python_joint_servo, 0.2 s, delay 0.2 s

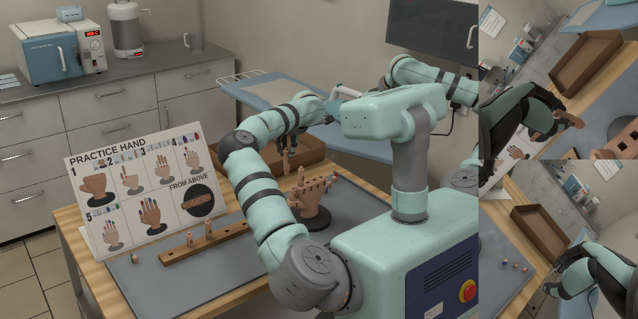R joints 95 98 -62 105 119 -85 52, 517 -365 274, 0 0 -100, 100 9 0, 28, tips 13 19 104, 18 60 105, 3 60 105. L joints 122 24 -84 75 107 -95 108, 559 -95 224, 0 1 -100, -100 1 0, 11, tips 13 -27 104, 18 -51 105, 3 -51 105. Torso joints 203. Base. Camera -397 649 881, 75 -45 -49, -53 -85 -3
right.servo_j([1.655, 1.718, -1.081, 1.832, 2.068, -1.478, 0.916])
right.gripper.move(0.028)
right.move_thumb(0.013, 0.019, 0.104)
right.move_index(0.018, 0.060, 0.105)
right.move_middle(0.003, 0.060, 0.105)
left.servo_j([2.138, 0.420, -1.463, 1.312, 1.862, -1.652, 1.877])
left.gripper.move(0.011)
left.move_thumb(0.013, -0.027, 0.104)
left.move_index(0.018, -0.051, 0.105)
left.move_middle(0.003, -0.051, 0.105)
torso.move(0.203)
base.move(0.000, 0.000, 0.000)

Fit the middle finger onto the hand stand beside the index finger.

right.servo_j([1.656, 1.714, -1.081, 1.831, 2.067, -1.480, 0.918])
left.servo_j([2.221, 0.375, -1.474, 1.417, 1.932, -1.704, 2.055])
left.gripper.move(0.000)
left.move_thumb(0.013, -0.040, 0.100)
left.move_index(0.017, -0.043, 0.103)
left.move_middle(0.004, -0.047, 0.103)
